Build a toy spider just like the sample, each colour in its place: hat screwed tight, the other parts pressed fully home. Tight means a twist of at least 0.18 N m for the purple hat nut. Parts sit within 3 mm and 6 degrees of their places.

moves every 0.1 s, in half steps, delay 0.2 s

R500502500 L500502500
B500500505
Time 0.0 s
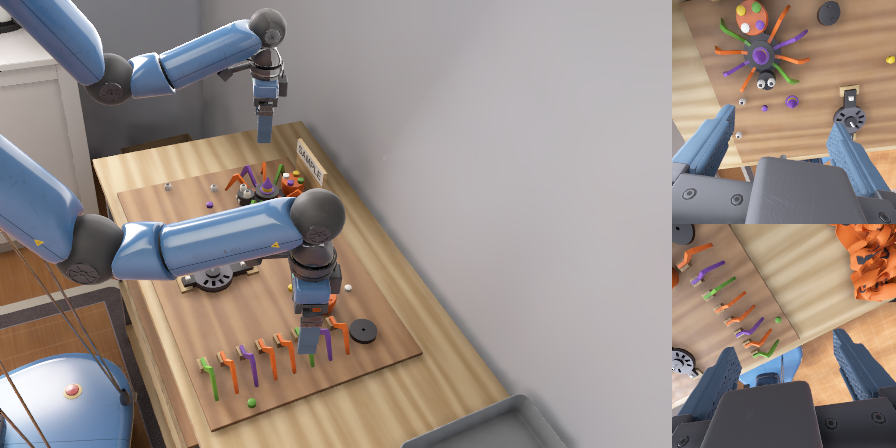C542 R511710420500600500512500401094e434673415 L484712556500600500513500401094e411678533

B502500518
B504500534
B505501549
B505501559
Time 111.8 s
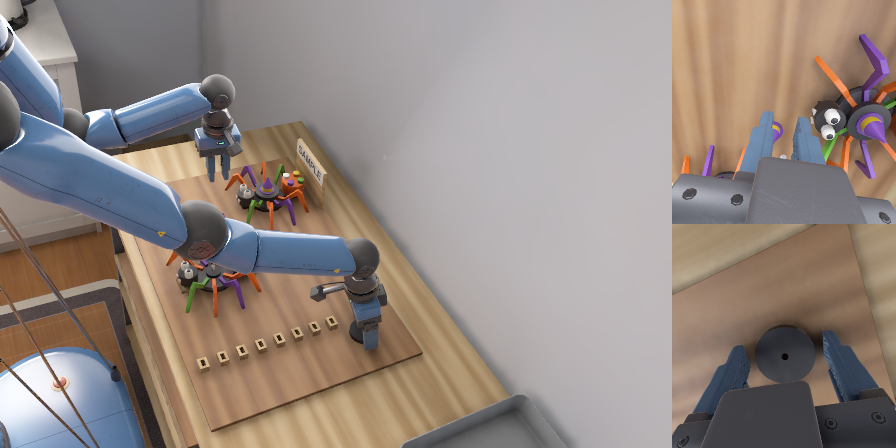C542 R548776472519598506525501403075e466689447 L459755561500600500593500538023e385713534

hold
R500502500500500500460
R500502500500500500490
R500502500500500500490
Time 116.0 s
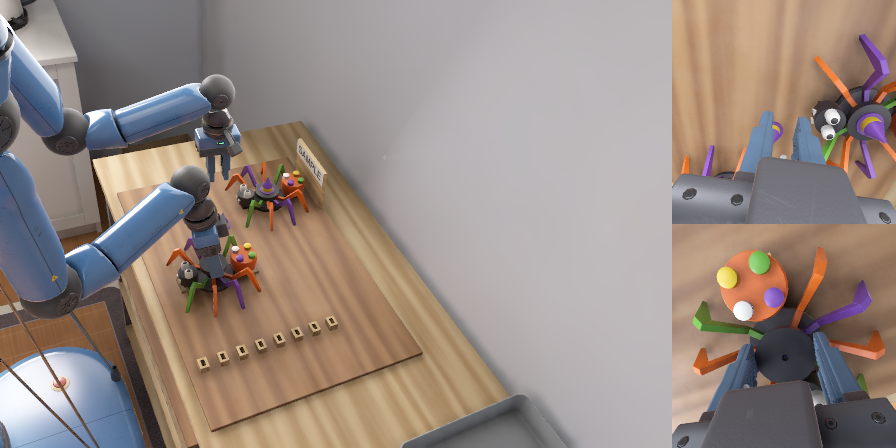C542 R465767502519598506525501403058e407719435 L459755561500600500593500538023e385713534

R500512500
R500520500
R500520500
R500516500500500500514
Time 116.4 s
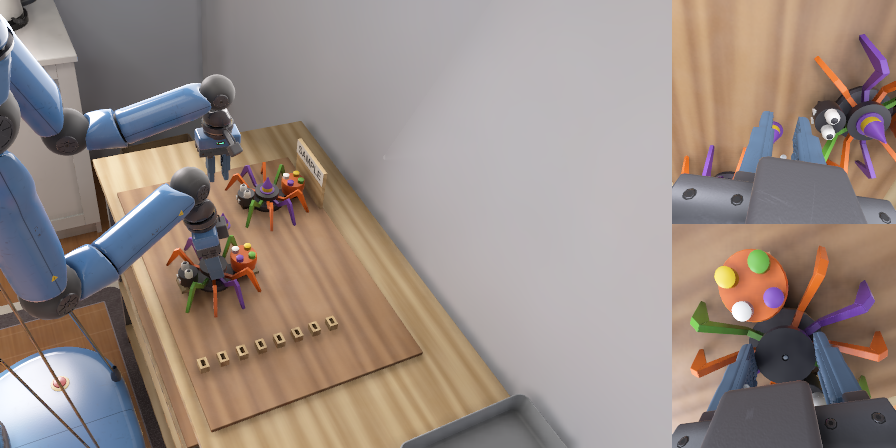C542 R465768502519598506525501403058e407719435 L459755561500600500593500538023e385713534

R500508500500500500506
R500504500
hold
hold
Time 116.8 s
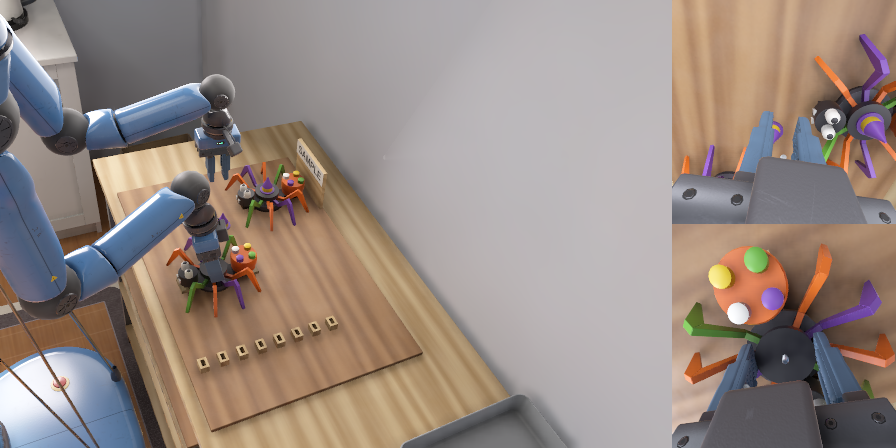C542 R465770502519598506525501403058e407719435 L458755561500600500593500538023e385713534

hold
R498496499
R501472498
R507448495
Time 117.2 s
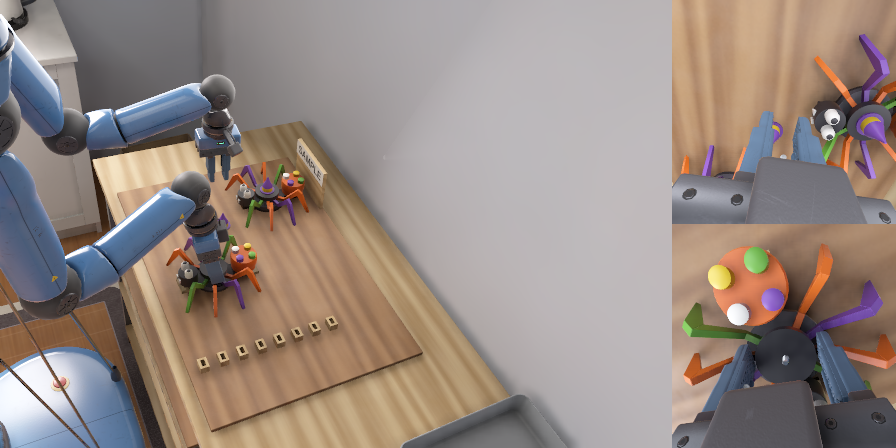C542 R465770502519598506525501403064e407719435 L459755561500600500593500538023e385713534

R523436481498500503500
R540440463499500506500 L502504497500500500519
R559462446498500508500 L506512481
R575486434497500510530 L511524460
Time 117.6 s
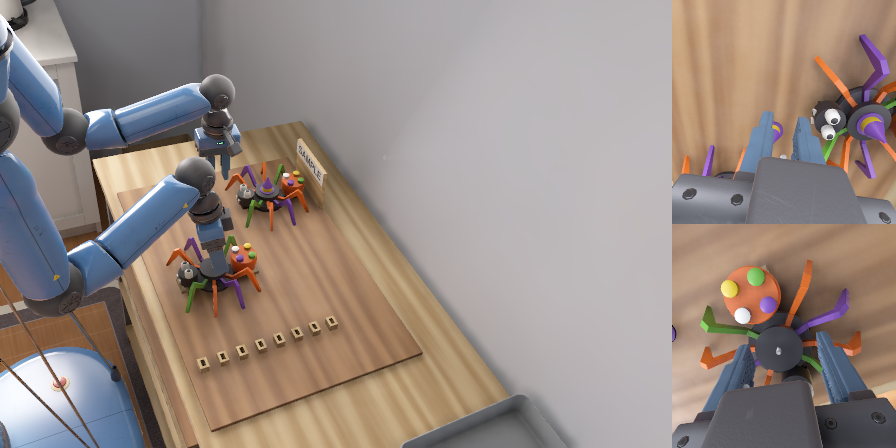C542 R470757498517598505526501403064e409719436 L459755561500600500593500538023e385713534

R580498428497500510500 L517538438
R581500427497500510500 L521546427
R580502428495500509500 L517540443
R577502429495500509500 L510528467
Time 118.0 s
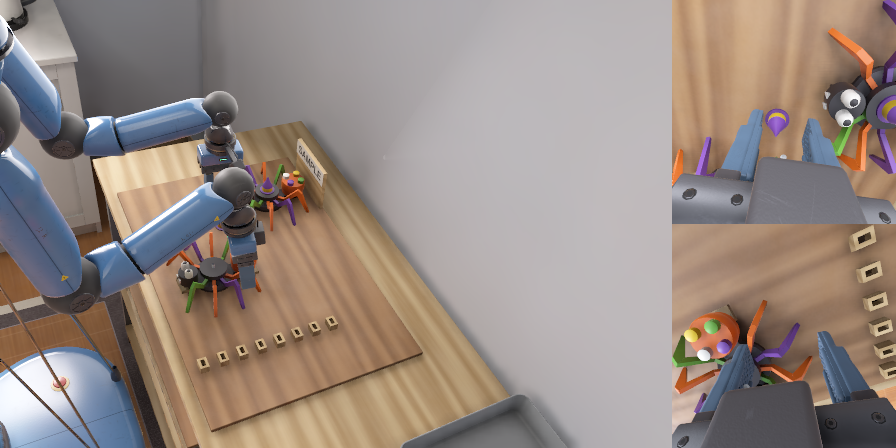C542 R485755484510599504526501403073e415718437 L462761551500600500593500538042e385713532

R576502433495500509500 L503516486
R570500439495500509500
R552500454496500507500 L500502500
R534502469498502503500
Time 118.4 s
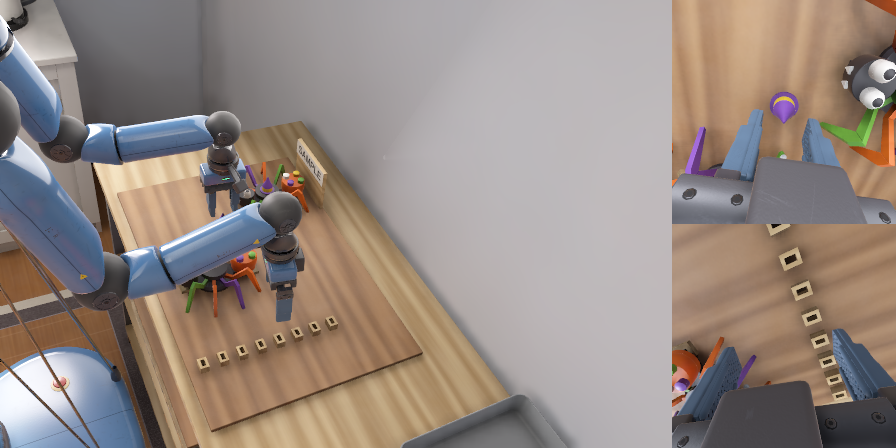C542 R504755467502600501526500403094e431714438 L464766544500600500593500538042e385713529

R515502486
hold
R500502500
hold
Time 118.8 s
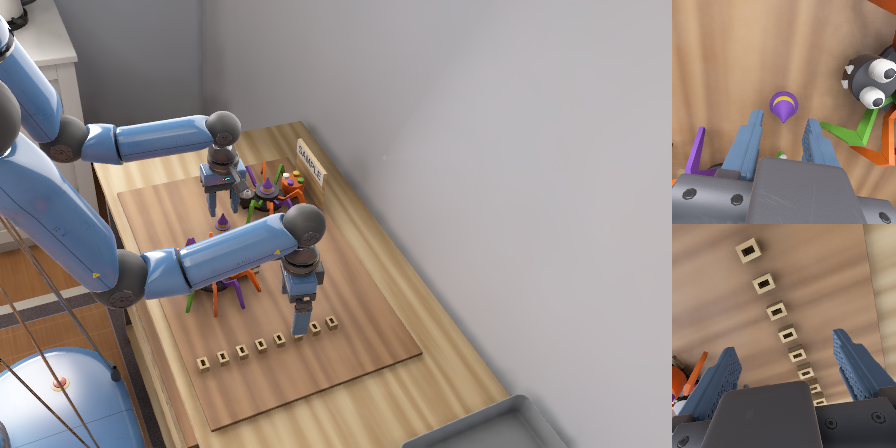C542 R509755463500600500525500403094e435713438 L464766544500600500593500538042e385713529

R500502500
hold
L500510500
L500522500
L499534502
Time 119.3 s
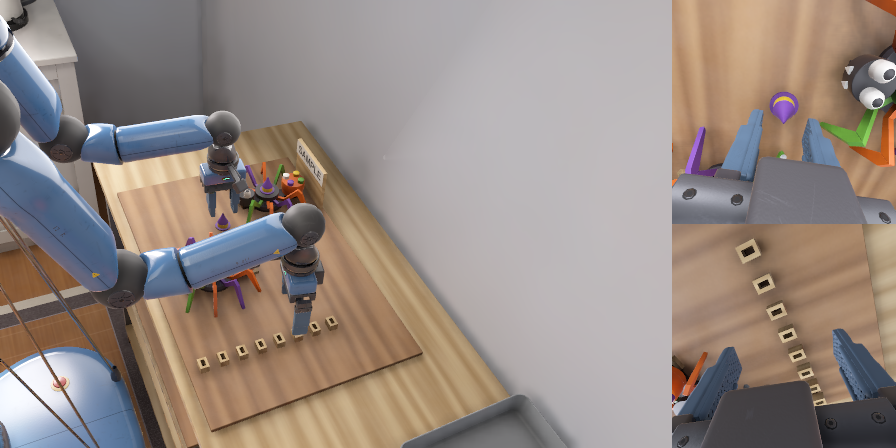C542 R509754463500600500525500403094e434713438 L464766544500600500593500538042e385713529

L499540502
L500536500
L501526498
L500516500
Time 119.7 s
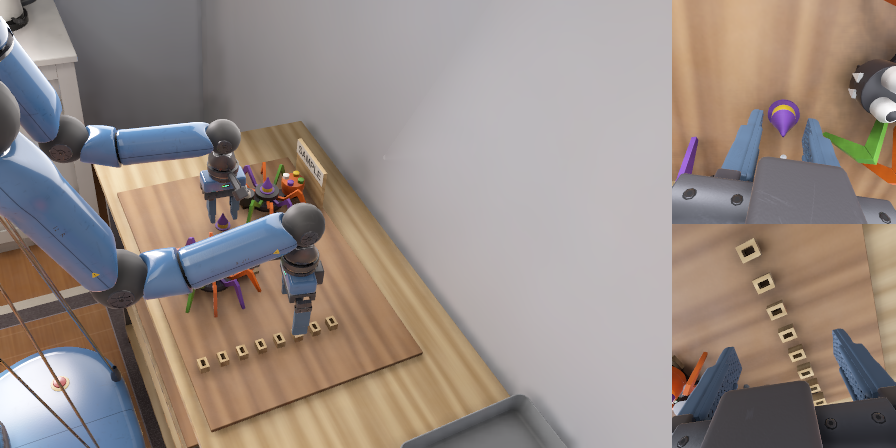C542 R509754463500600500525500403094e434713438 L464772544500600500593500538042e385713529

L500508500
hold
hold
L500502500500500500460
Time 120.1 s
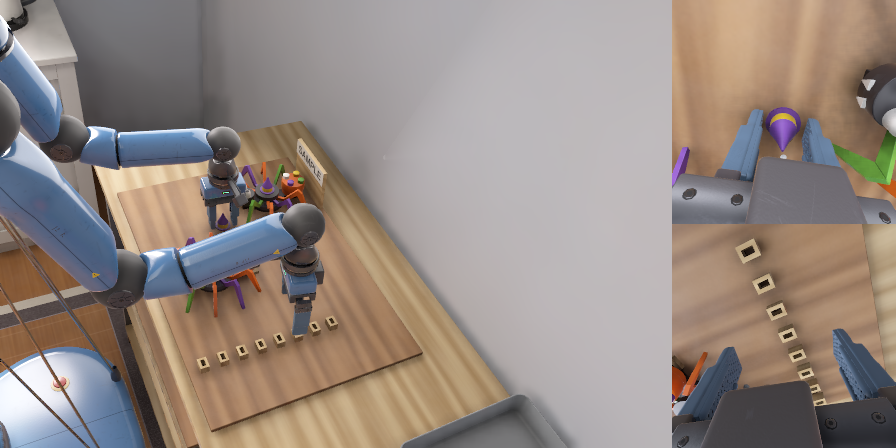C542 R509754463500600500525500403094e434713438 L464776544500600500593500538042e385713529

L500502500500500500460
L500502500500500500460
hold
L500502500500500500467
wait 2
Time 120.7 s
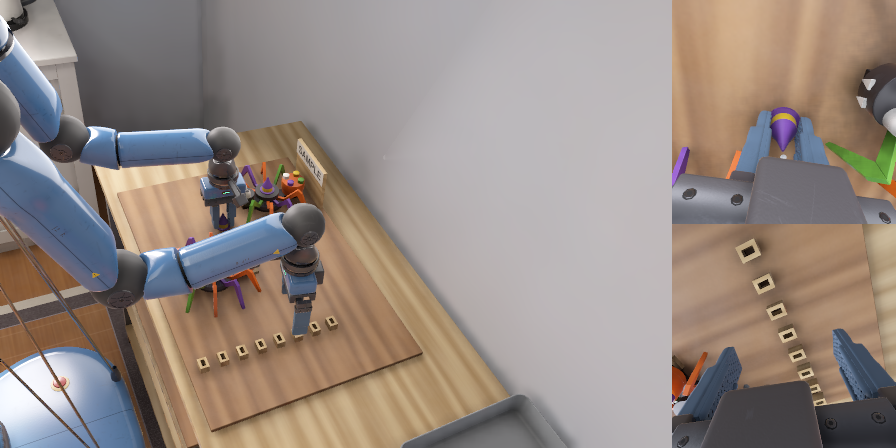C542 R509754463500600500525500403094e434713438 L464776544500600500593500538025e385713529

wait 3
L498484496
L497462489500496500500
L498436464500488500500
L497420436500480500500
